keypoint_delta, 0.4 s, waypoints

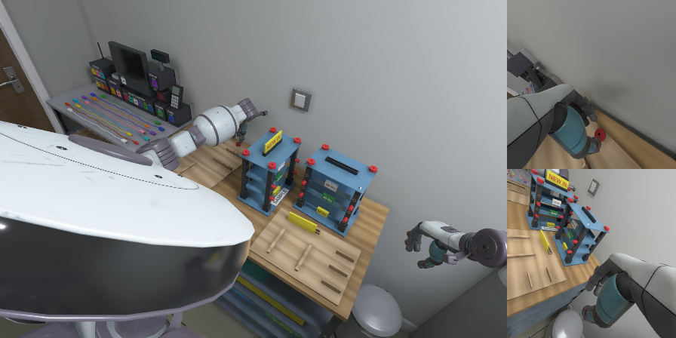R 522 693 415, 0 100 1, -3 -1 100, 31, tips 22 32 153, 33 84 154, 9 83 154. L -36 822 1148, 0 100 0, 48 0 -88, 34, tips 21 -31 153, 34 -85 155, 9 -85 154. Base. Camera 890, 3 67 74, 100 -5 0

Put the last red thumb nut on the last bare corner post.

R500500500500501505500501496t500500500i500500500m500500500 L501540501503501496499501504t500500500m500500500 B500500500
